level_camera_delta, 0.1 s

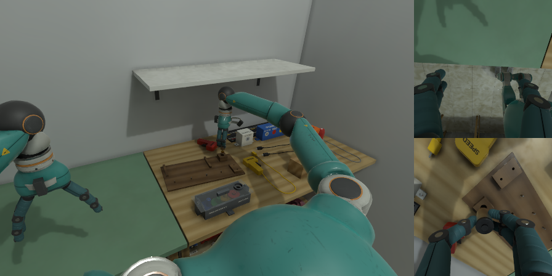R 84 519 907, -1 100 0, -30 0 -95, 17, tips 0 -18 144, 12 17 146, -12 16 146. L -318 396 347, 0 100 0, 89 0 46, 126, tips 0 75 145, 12 -74 147, -12 -74 147. Base. Camera 617, 1 48 88, 100 -2 0

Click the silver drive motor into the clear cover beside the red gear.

R501500495500500500485t500532481i500474488m500473487 L500500500 B500500500
